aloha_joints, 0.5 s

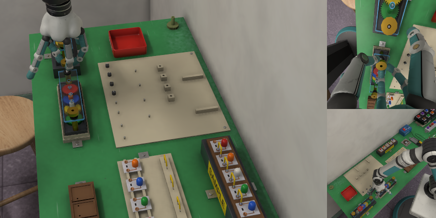R joints -19 17 128 1 36 83, 443 135 100, 0 0 -100, 44 -90 0, 23, tips 0 -19 147, 90 -29 145, 11 16 146, -12 16 146, -98 -32 141. Torso joints 668. Base. Camera 64 -922 904, 41 63 -66, 85 -53 1
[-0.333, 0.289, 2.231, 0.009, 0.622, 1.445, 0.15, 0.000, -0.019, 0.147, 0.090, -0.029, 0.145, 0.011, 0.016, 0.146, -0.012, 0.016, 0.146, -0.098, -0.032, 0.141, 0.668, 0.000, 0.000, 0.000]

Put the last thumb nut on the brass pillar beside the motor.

[-0.333, 0.323, 2.233, 0.010, 0.585, 1.442, 0.05, 0.000, -0.012, 0.143, 0.090, -0.029, 0.145, 0.008, 0.010, 0.144, -0.008, 0.011, 0.144, -0.100, -0.032, 0.140, 0.668, 0.000, 0.000, 0.000]
